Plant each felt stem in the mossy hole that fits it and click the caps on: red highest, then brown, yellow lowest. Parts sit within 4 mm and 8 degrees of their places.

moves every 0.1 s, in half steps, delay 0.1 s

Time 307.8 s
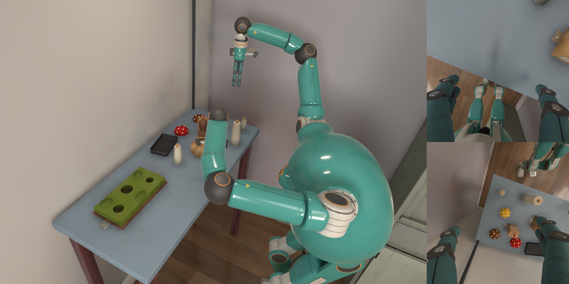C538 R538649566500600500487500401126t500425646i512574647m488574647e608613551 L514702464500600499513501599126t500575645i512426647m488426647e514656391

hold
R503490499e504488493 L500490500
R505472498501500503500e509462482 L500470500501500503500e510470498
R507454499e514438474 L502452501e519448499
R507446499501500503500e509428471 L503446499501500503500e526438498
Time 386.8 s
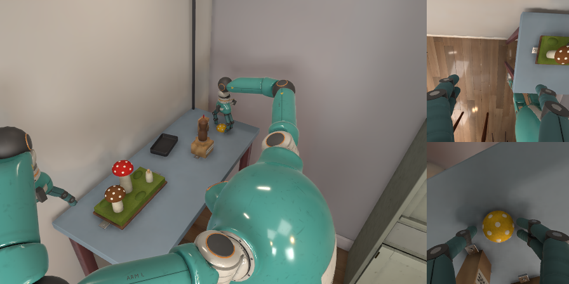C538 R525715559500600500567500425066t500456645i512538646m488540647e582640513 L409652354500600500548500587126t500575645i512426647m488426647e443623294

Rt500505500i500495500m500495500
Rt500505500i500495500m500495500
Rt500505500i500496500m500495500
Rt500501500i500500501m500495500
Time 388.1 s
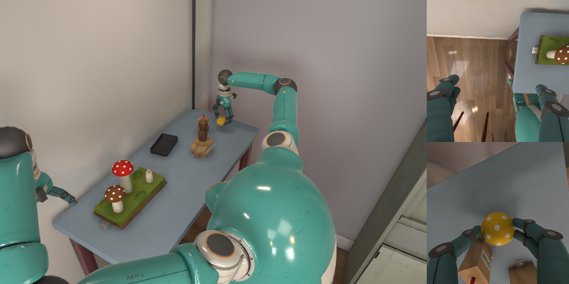C538 R523700557500600500567501425050t500465645i512531646m488532647e583635512 L409652354500600500548500587126t500575645i512426647m488426647e443623294

R469410461500500500500
R463418451
R457426441
R454438434
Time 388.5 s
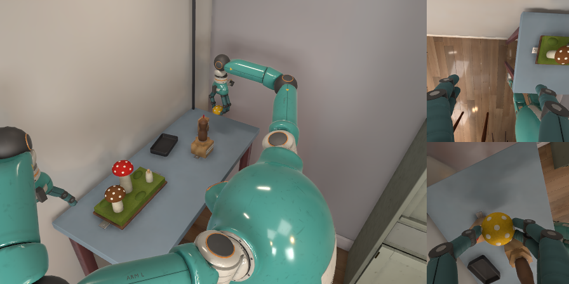C538 R516680548500600500567500425050t500465645i512531646m488532647e581632512 L409652354500600500548500587126t500575645i512426647m488426647e443623294

R447448429
R445456425e464484503
R442464421
R440472420
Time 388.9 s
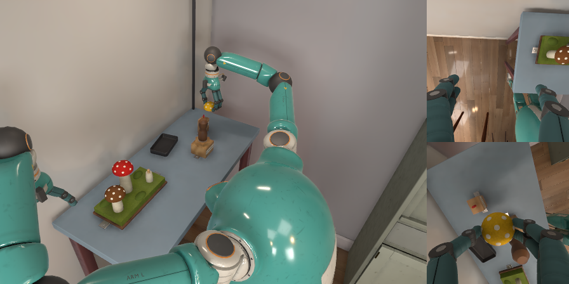C538 R504669531500600500567500425050t500465645i512531646m488532647e573629512 L409652354500600500549500587126t500575645i512426647m488426647e443623294

R440482418
R438486417
R440490418
R439494415
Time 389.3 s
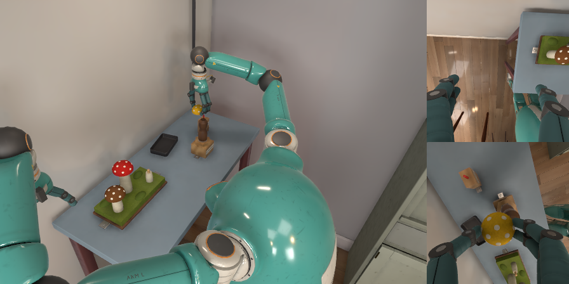C538 R493666516500600500567500425050t500465645i512531646m488532647e564629512 L409652354500600500548500587126t500575645i512426647m488426647e443623294

R439502415e435490490
R438506417
R438508417
R440510418
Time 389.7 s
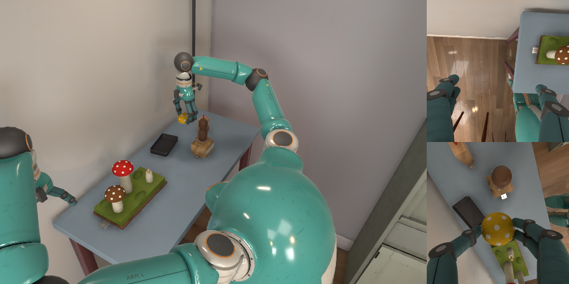C538 R479665497500600500567500425050t500465645i512531646m488532647e550627510 L409652354500600500548500587126t500575645i512426647m488426647e443623294

R440516418
R440520418
R440524420
R440528420
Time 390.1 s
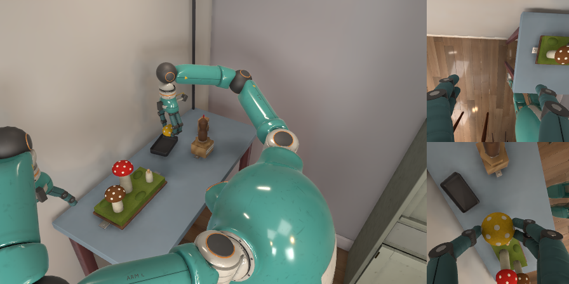C538 R466669478500600500567500425050t500465645i512531646m488532647e533628505 L409652354500600500548500587126t500575645i512426647m488426647e443623294

R442532421
R443538424
R448544431e443508458
R457548441e452514463
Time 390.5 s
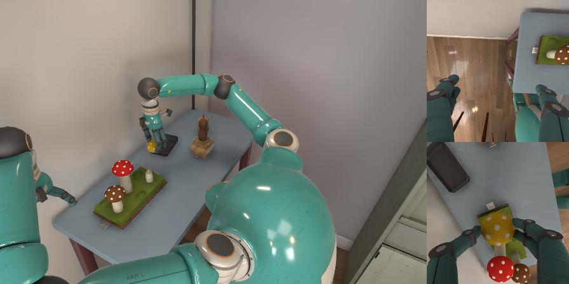C538 R451677459500600500567500425050t500465645i512531646m488532647e514631494 L409652354500600500548500587126t500575645i512426647m488426647e443623294

R472540463
R487534482
R496520495
R501514498
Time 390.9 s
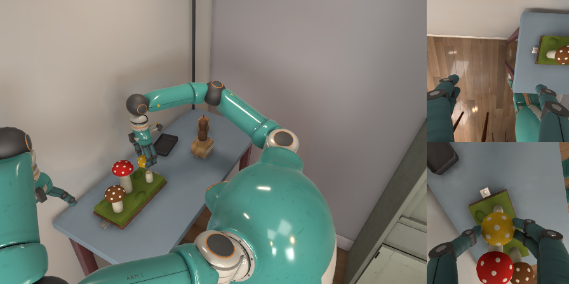C538 R446685452500600500566500425050t500465645i512531646m488532647e510633490 L409652354500600500548500587126t500575645i512426647m488426647e443623294

hold
hold
hold
hold
hold
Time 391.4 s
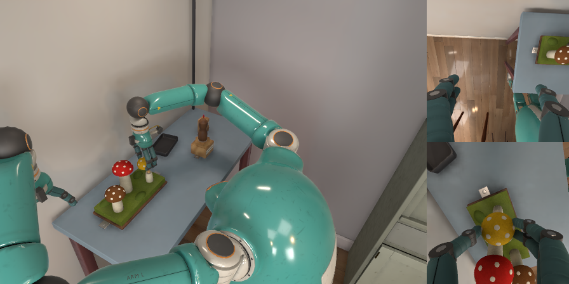C538 R446687452500600500567500425050t500465645i512531646m488532647e510634491 L409652354500600500548500587126t500575645i512426647m488426647e443623294

R506510506502500501500
R512520511
R510524510502500501500
R506522506
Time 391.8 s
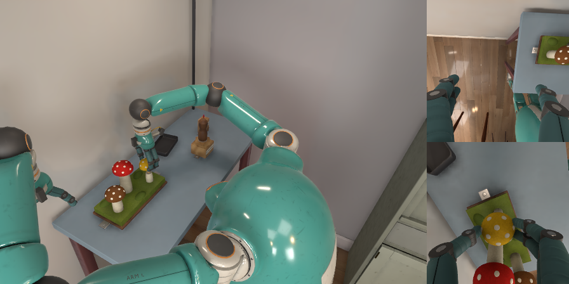C538 R448689453499600501567501425050t500465645i512531646m488532647e511635492 L409652354500600500548500587126t500575645i512426647m488426647e443623294

R502520501
R500518500
R500518500
R500518500
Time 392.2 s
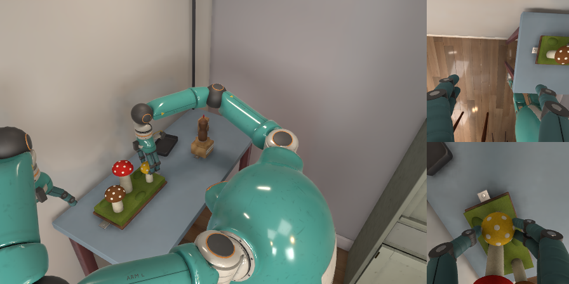C538 R448694453499600501567501425050t500465645i512531646m488532647e511637493 L409652354500600500548500587126t500575645i512426647m488426647e443623294

R500522500
R500526500
R500526500
R500526500
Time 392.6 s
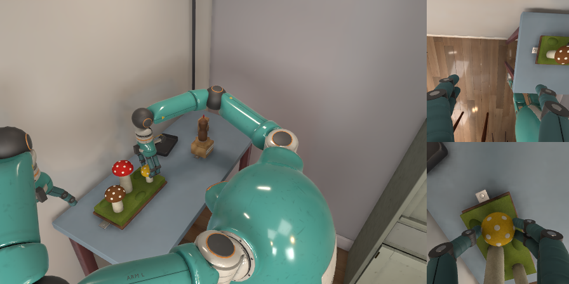C538 R448698453499600501567502425049t500465645i512531646m488532646e511640494 L410652354500600500549500587126t500575645i512426647m488426647e443623294

R499532502
R499534502
R501534503
hold
